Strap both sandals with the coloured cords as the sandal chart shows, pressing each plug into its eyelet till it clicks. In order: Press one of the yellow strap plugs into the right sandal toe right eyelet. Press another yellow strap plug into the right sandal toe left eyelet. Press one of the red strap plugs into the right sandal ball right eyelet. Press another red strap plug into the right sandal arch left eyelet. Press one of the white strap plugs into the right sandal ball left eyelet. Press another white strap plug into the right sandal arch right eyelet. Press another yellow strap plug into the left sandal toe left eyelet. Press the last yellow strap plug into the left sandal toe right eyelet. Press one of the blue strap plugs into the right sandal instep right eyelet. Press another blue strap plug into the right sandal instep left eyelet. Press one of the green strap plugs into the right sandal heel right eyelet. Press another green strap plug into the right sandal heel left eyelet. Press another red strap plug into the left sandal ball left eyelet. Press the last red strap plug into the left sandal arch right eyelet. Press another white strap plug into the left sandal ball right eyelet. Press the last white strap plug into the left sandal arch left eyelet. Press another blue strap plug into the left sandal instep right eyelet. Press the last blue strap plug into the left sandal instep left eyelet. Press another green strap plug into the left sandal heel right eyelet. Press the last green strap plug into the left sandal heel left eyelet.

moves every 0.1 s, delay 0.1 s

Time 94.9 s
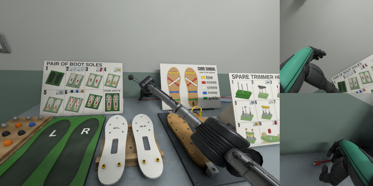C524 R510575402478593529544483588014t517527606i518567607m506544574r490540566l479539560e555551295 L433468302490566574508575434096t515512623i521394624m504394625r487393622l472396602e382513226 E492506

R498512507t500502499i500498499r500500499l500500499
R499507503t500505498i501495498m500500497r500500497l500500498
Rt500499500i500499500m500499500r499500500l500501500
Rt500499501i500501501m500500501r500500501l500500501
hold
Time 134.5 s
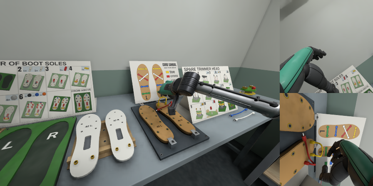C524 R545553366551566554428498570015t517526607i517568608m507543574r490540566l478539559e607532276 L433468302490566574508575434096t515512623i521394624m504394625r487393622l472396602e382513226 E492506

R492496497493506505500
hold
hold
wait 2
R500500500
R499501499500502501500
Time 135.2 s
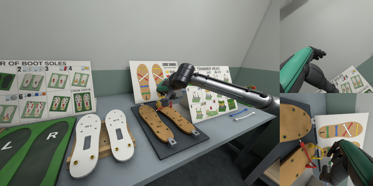C524 R543552365551572547432500574015t517526607i517568608m507543574r490540566l478539559e604531278 L433468302490566574508575434096t515512623i521394624m504394625r487393622l472396602e382513226 E492506

R497503499499505503500
R495506498499509506500
R494508497499512508500
R493509496499513509500
R493509496499513509500
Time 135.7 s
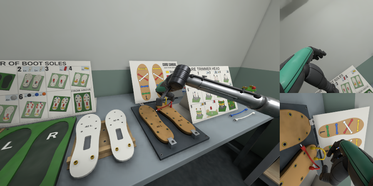C524 R541555364550576540441496581015t517526607i517568608m507543574r490540566l478539559e602532280 L433468302490566574508575434096t515512623i521394624m504394625r487393622l472396602e382513226 E492506

R493509496499513509500
R493509496499513509500
R494509496499513509500
R495509497499512508500
R495508497499510507500
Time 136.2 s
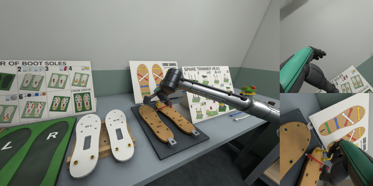C524 R538560362545585528463489592015t517526607i517568608m507543574r490540566l478539559e598534283 L433468302490566574508575434096t515512623i521394624m504394625r487393622l472396602e382513226 E492506

R496505498499508505500
R497503498499505503500
hold
hold
hold
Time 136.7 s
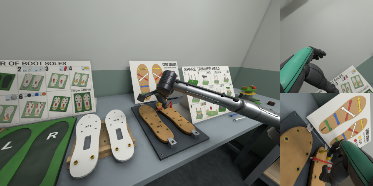C524 R536563361541589521476488596015t517526607i517568608m507543574r490540566l478539559e596535285 L433468302490566574508575434096t515512623i521394624m504394625r487393622l472396602e382513226 E492506

R500501501499498503500t501505500i501495500e504498497
R500502501497496507500
R501502501494493510500i501495500
R501503502492492512500
R501503503492491514500
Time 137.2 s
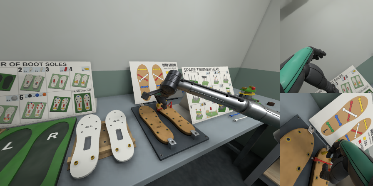C524 R535564361530594518470491595007t518531607i518563608m507543574r490540566l479539559e598536283 L433468302490566574508575434096t515512623i521394624m504394625r487393622l472396602e382513226 E492506

R501503503493491514500t500498499i500498499
R501503502493491514500t500501498i500495498m500500498r500500499l500500499
R501503502492491514500t500499500i500499500m499500500r500500501l501500500
R501505503493491513500t500503499i500498499m500500499r500500499l501500499
R501508503494492512500t500501501i500502501m500500501r500500501l500500501
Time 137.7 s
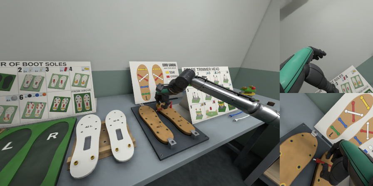C524 R534567362502600507455495589005t518531606i518560607m506543573r490540566l479539559e604540279 L433468302490566574508575434096t515512623i521394624m504394625r487393622l472396602e382513226 E492506

R500512502495495509500m500500501
R500514501497497505500
R500510500
hold
hold
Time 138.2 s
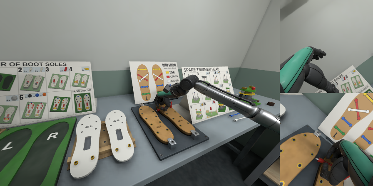C524 R534571363493600502450494587005t518533606i518561608m506544575r490540566l478539560e604543279 L433468302490566574508575434096t515512623i521394624m504394625r487393622l472396602e382513226 E492506

hold
R500504499
R500504499
R500505499
R500505500
R500505500
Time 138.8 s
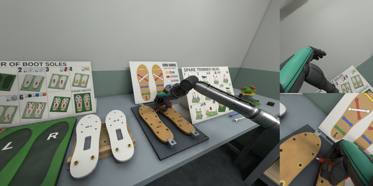C524 R534572363493600503451494587005t518533606i518561608m506544575r490540566l478539560e605544279 L433468302490566574508575434096t515512623i521394624m504394625r487393622l472396602e382513226 E492506

R500506499
R500506499
R500500500500500500500
R500500500499500500500
Rm500500499
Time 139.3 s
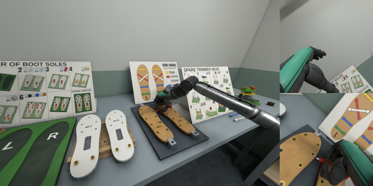C524 R534572363492600503451493587005t518533606i518561608m506543574r490540566l478539560e605544278 L433468302490566574508575434096t515512623i521394624m504394625r487393622l472396602e382513226 E492506

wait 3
R500503499499500499500
R500504499
R500505499498501498500
R500506500
R500506500m500499500
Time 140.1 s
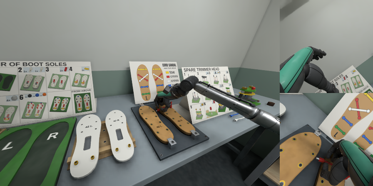C524 R534572363493600502451494587005t518533606i518561608m506544574r490540566l478539560e605544279 L433468302490566574508575434096t515512623i521394624m504394625r487393622l472396602e382513226 E492506

hold
R501506499
Rt500503500i500497500
Rt500505500i500495500
Ri500495500
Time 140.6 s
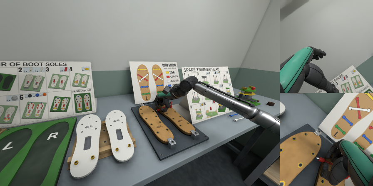C524 R534572363493600503451495587002t518535606i518559608m506543574r490540566l478539560e605544279 L433468302490566574508575434096t515512623i521394624m504394625r487393622l472396602e382513226 E492506

Ri501495500
Ri501495500
Rt500501500i501495500
Rt500502500i500499500
Rt500503500
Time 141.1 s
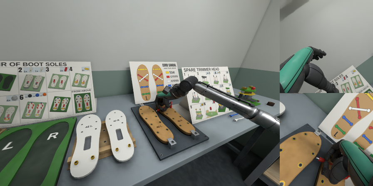C524 R534572363493600503451494587000t518538606i519554609m506543574r490540566l478539560e605544279 L433468302490566574508575434096t515512623i521394624m504394625r487393622l472396602e382513226 E492506

Rt500504500
Rt500503498i500496498r500500499
Ri501495497m500500498r500500498l501500498
R500502500t501503497i501494497m500500497
R500499499m500500497r500500498l501500497
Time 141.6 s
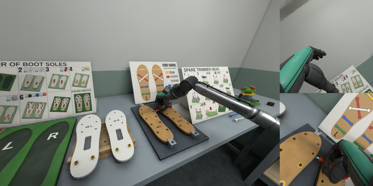C524 R534572363493600502451495587000t517540606i519552607m506544574r490540565l479539559e605544279 L433468302490566574508575434096t515512623i521394624m504394625r487393622l472396602e382513226 E492506

R501496497t501504498i501495498m500500497r500501498
R503494495t501505498m500500497r500501498l500501498
R502494496t501506497i501494497r500501498
Rt501507496m500500498r500501498l500501499
R500499499t501508496i501493496l500500499
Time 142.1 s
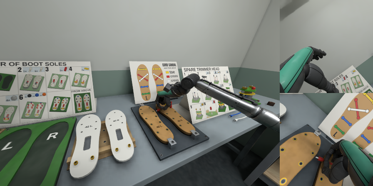C524 R535570362494600501451496587000t518540606i520551607m506544570r490541562l479540556e605543278 L433468302490566574508575434096t515512623i521394624m504394625r487393622l472396602e382513226 E492506

Rr500500498l500500499
Rm500500499
R500500500503498497500t501504497i501498497m500500501r500500501l500500501
R499501501506495494500t500495501i499507500m500499503r500499503
R498502501508493491500t500490502i499513501m500500505r500498504l500500503
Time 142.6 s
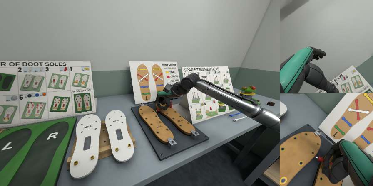C524 R535570362497600504449495586000t518540606i520551607m506544569r490541561l478540555e605543278 L433468302490566574508575434096t515512623i521394624m504394625r487393622l472396602e382513226 E492506

R497502501509492489500t499489502i498512501m500500505l500500502
R497501500509492490500t500493501m500500502r500500502
R498501500508494492500t500498499m500500501l500500501
R499501500505497495500r500501501
Rr500501501
